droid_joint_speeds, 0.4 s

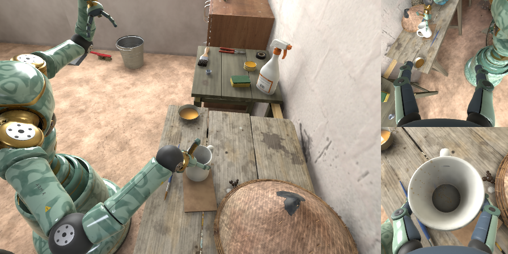R joints 69 69 -48 101 82 -59 86, 520 -275 80, 59 32 -74, 49 -87 1, 72, tips 0 -40 97, 0 43 96. L joints 85 52 -9 106 -52 106 -125, 343 181 315, 6 -81 -59, -94 15 -30, 83, tips 0 50 96, 0 -49 97. Torso joints 152. Camera 342 -634 655, 26 63 -73, 93 -36 3

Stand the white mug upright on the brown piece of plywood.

[0.00, 0.00, 0.00, 0.00, 0.00, 0.00, 0.00, 0.00, 0.000, -0.042, -0.008, 0.000, 0.058, -0.010, 0.00, 0.00, 0.00, 0.00, 0.00, 0.00, 0.00, 0.00, 0.000, 0.000, 0.000, 0.000, 0.000, 0.000, 0.000]
